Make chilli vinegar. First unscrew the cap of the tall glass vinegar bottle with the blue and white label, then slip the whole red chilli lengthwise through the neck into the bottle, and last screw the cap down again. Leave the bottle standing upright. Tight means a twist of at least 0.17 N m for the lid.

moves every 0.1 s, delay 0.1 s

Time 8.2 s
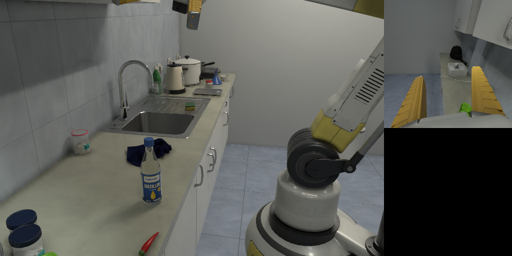C520 R485500387464529411408472528111e613500414

hold
R499503501503501498500
R497509502507502496493
R494519503515506491500
R490531506524510485486
R487541513530515481500
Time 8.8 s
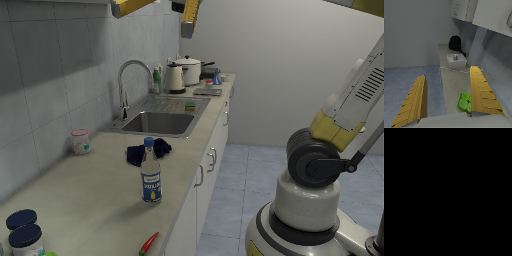C520 R483506388463547420407477530100e613500415

R485548522532520480494
R486550530531523482500
R487548536527526484494
R488546539521527487500
R490544542517527490495
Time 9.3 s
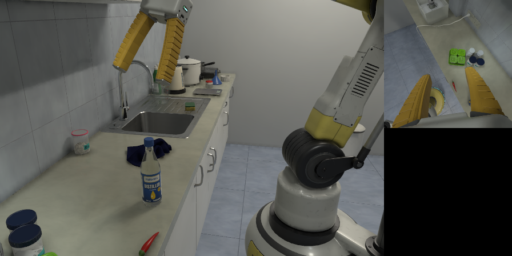C520 R476529400465587467416486552085e607497426

R492543546514526493500
R493541548511525495495
R495540549507525497500
R496538549505525498495
R497538551503525499500
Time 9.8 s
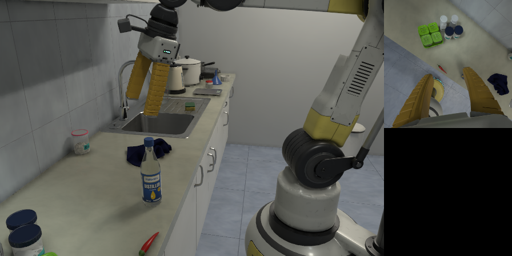C520 R471554427469595504450480584072e603496426

R497536551501523501496
R498535553499523501500
R499534553498522502496
R498532553497521502500
R500532553495522502497
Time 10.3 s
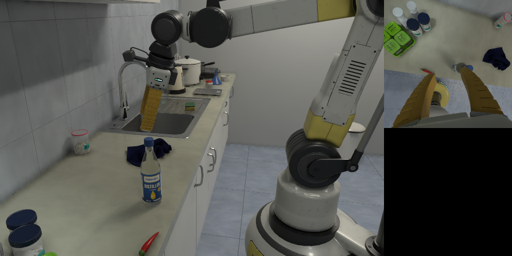C520 R469573455472595515489481598064e596494421

R500530552494521502500
R500529551494520502500
R501523541495516502500
R501517529497511502500
R501509515499506501500
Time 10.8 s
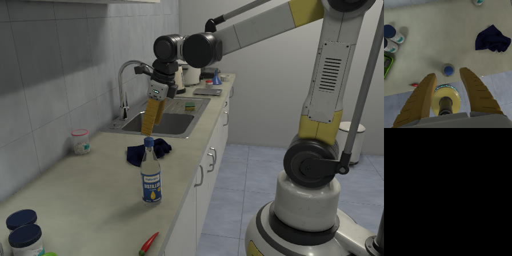C520 R469587480473595514523492597062e581492422

R501503506500502500497
R500501501
hold
hold
hold
hold
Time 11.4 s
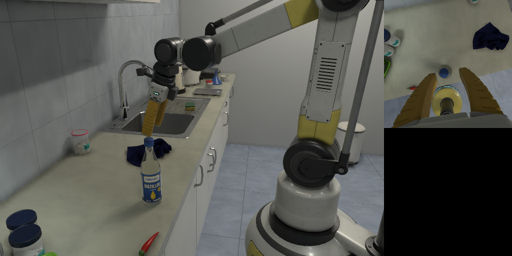C520 R469589483473595515526492596059e578491423

R499504499497501496500
R498509497495501491493
R495516497492500486500
R495519496490500483491
R495518497492500486500
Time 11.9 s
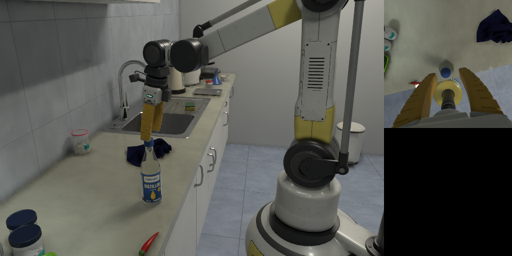C520 R468593482488599507526497597053e570492428

R497514497495500490500
R500508498
R500503500
hold
hold
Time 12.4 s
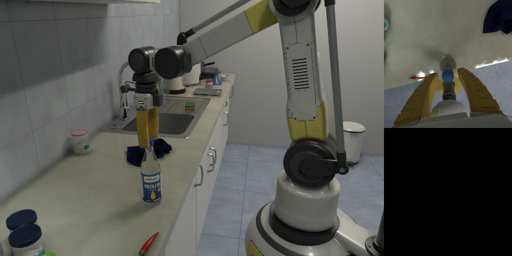C520 R467599481500600500526500597051e558494434

hold
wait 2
R499499501499501500493
hold
R499499501500500500500
hold
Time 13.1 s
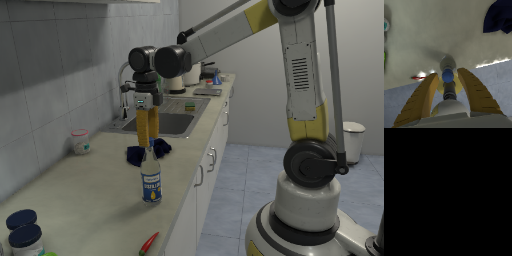C520 R467598481500600499527501596050e557494434

R500500500500500500476
hold
hold
hold
hold
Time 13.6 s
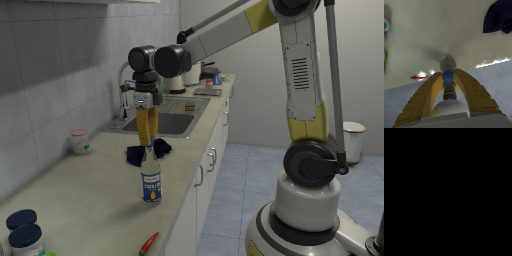C520 R466598481500600500526500596027e557494434

R500500500500500500492
hold
hold
R501505500500500500504
R501509499
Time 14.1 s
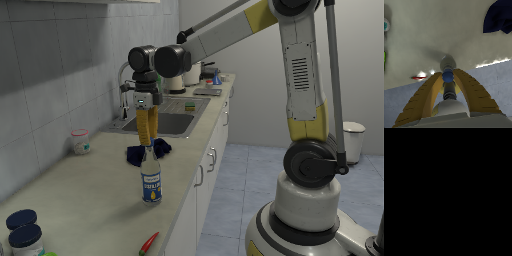C520 R466598481500600500526500596027e557494434

R501512499500499500500
R500514499500498500490
R500514499500494500490
R500513500500490499500
R500511500500486499500
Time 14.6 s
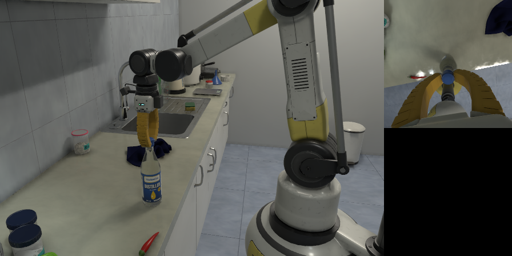C520 R467601481499600500521500598029e557494435

R500511500500483500500
R500510500500483500500
R500510501500482500500
R499511501500482500500
R499511501500482500500
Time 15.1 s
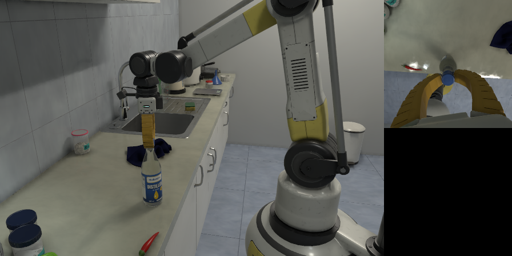C520 R467602480500600500491500600029e556494435

R499510501500481500500
R499510501500480500500
R498509500500477500500
R498509500500474500500
R499509500500468500500
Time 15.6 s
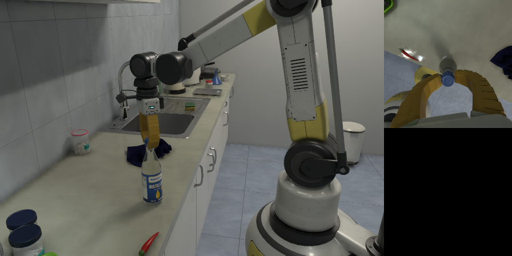C520 R467603481500600500460500592028e556494435

R499508500500464500500
R499507500500458499500
R499507500500455499500
R499506500500451500500
R499504500500448500500
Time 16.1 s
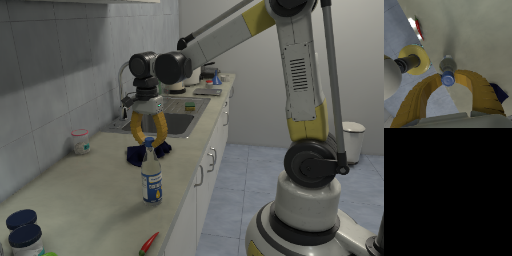C520 R467602481500600500407500536028e556494435

R499503500500446500500
R499503500500446500500
R499503500500445500500
R499503500500445500500
R499502500500447500500
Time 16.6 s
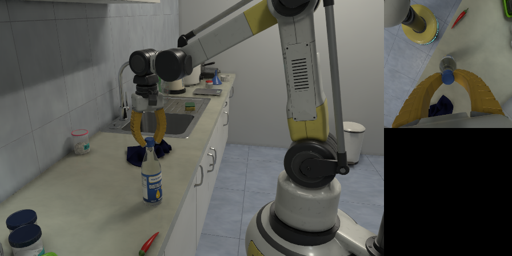C520 R467600481500600500419500441028e557494435

R499502500500446500500
R498502500501446500500
R498501500501445500500
R499501500500446500500
R499502501500445500500
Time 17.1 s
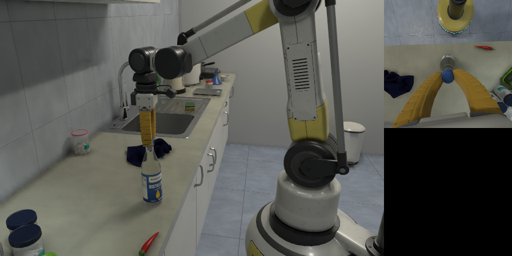C520 R467599481500600500506500400027e557494434

R499502501500446500500
R499502500501446500500
R499502500501446500490
R499501500501446500500
R499501500500445500500
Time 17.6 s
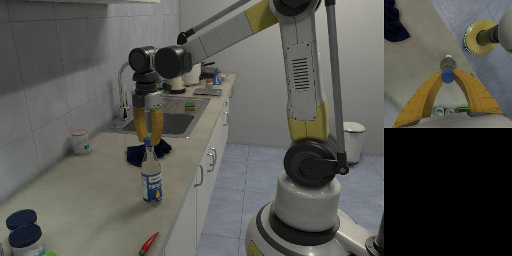C520 R467598481500600500587500451027e557494434

R499501500500446500500
R500501500500446500500
R499501500501446500500
R499501500501452500500
R499501500500460500504
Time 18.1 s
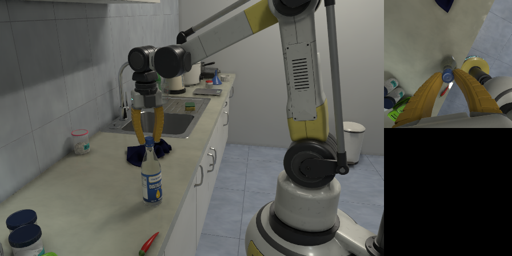C520 R467598481500600500589500546026e557494434

R499499500500470500500
R500497501500480500500
R500493500500490500500
R500491500
R500494500
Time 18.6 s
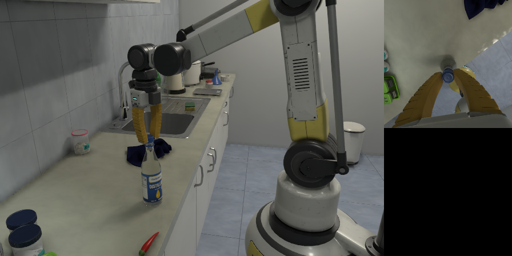C520 R467596481500600500564500577026e558493434

hold
hold
R499492500
R498484498500503502500
R494482491501515507500
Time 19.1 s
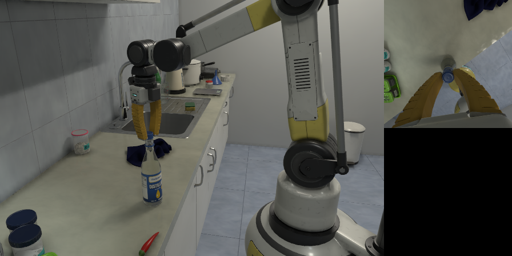C520 R466593481500600500564500577026e559493433

R489485484502529512500
R485490478500539515500
R484496477497543517500
R486508476494547514500
R489520477491548510500
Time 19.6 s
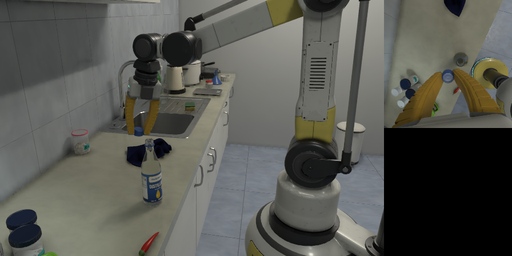C520 R460587471479597506595519524026e570492427

R491532479489548506500
R495540480487548502500
R497546481486548499500
R498551482487548497500
R500555483488548495500
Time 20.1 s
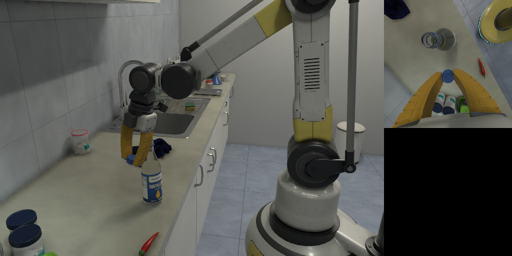C520 R456605461478597507580522445026e563492429

R501557482489549494500
R500556483490548493500
R500555483491547492500
R501549486493542492500
R501541488496535494500
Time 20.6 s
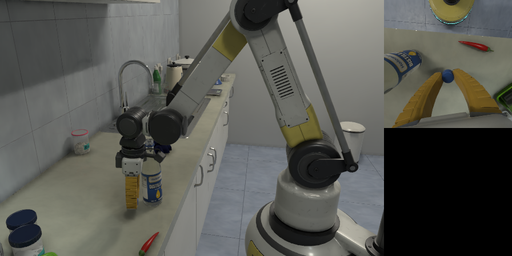C520 R457639450494600502498502400026e535501434

R500529492498522496500
R500521496499511498500
R500517499499505499500
R500513500
R500506500
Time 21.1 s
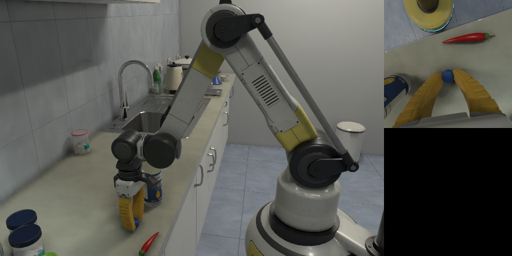C520 R457653447500600500469500405026e520510436

hold
hold
R500500500500500500528
hold
hold
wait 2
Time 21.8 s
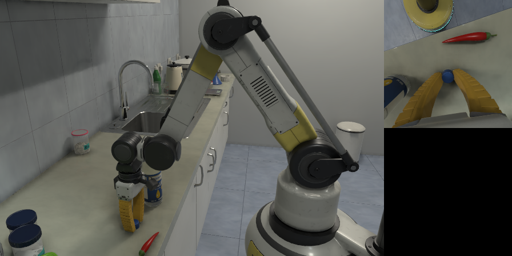C520 R457654447500600500469500405029e519511436

hold
hold
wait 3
R500491500
R500482498500501500500
R503478491503510501500
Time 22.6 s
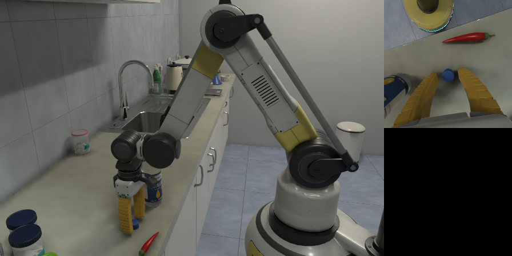C520 R457651447500600500469500405052e520510436

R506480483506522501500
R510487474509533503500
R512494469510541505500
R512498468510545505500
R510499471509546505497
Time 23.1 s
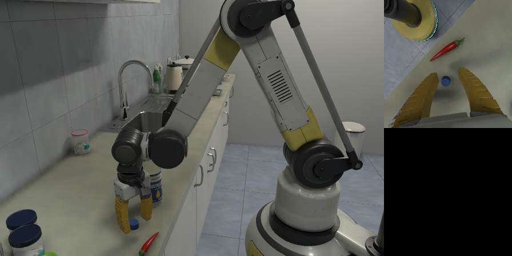C520 R461643435499599515424508435052e529504427

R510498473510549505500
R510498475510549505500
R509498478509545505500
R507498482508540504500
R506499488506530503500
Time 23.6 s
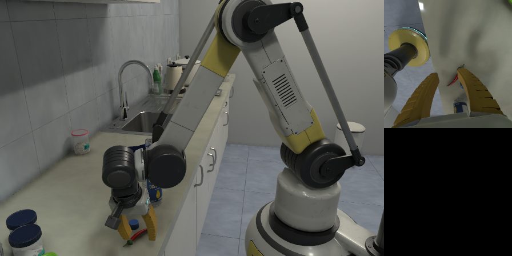C520 R467642422509595530402504517050e527505416

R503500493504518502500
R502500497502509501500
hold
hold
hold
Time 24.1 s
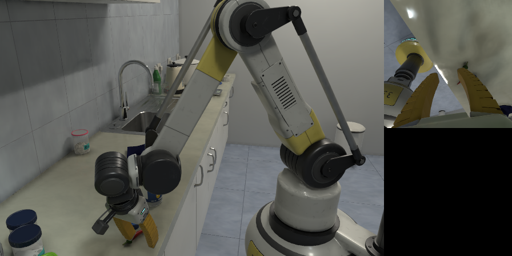C520 R468642419514593533409500541050e525507413

hold
hold
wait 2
R496500505500503500500
R490500512500507500500
R482501521500512500500
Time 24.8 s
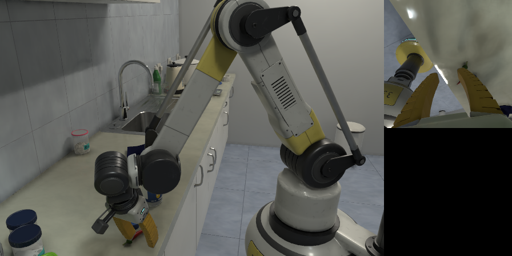C520 R467642420515593532409500542050e525507414

R478501527500514500500
R481500524500513500500
R487500516500509500500
R494500507
R498500503501501500500
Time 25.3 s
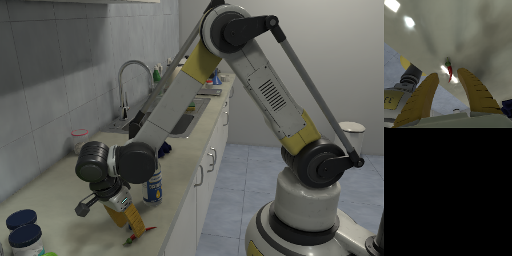C520 R458642431522594528420501560050e518511420

hold
hold
hold
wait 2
R501506501500501500490
R502512503500501500479
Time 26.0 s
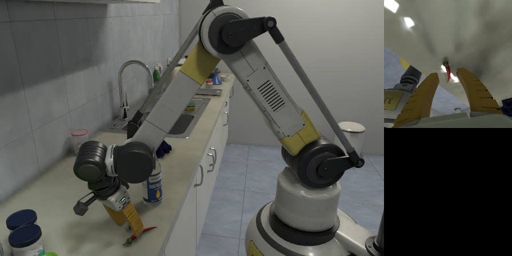C520 R458642432522593528421500561050e518511420

R502517506500501500500
R503520507500501500475
R503518505
R503513503
R502507502
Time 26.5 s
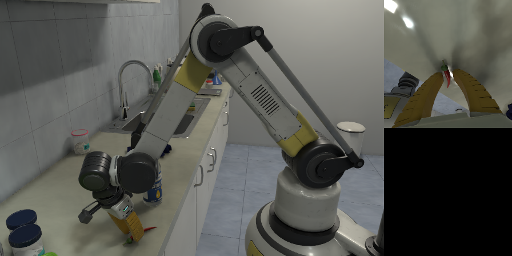C520 R459651434523593528422500562026e513515421

hold
hold
R500499500500500500484
hold
R500500500
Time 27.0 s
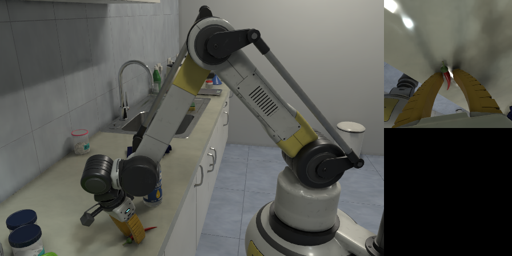C520 R460653435523593528422500562026e512516421

hold
hold
hold
hold
hold
R500492500
